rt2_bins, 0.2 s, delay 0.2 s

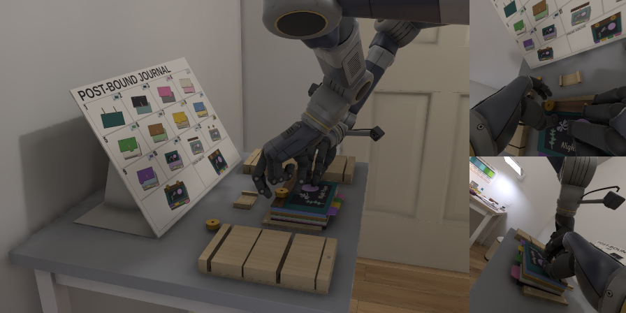R 398 -41 49, 12 70 -71, 13 69 71, 4, tips 16 42 122, 24 61 125, 6 61 126, -10 40 66, -21 39 60. L 448 35 57, 0 0 -100, -91 -42 0, 42, tips 15 -18 124, 24 -75 125, 7 -75 125, -10 -40 66, -21 -39 60. Base. Camera 280 813 414, 30 -89 -34, -95 -31 -3

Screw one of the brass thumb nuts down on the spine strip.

0 128 128 128 128 128 128 186 128 125 128 128 128 128 128 128 128 128 128 128 128 128 128 129 128 128 128 128 128 144 128 128 128 128 128 128 128 128 128 128 128 128 128 128 128 128 128 128
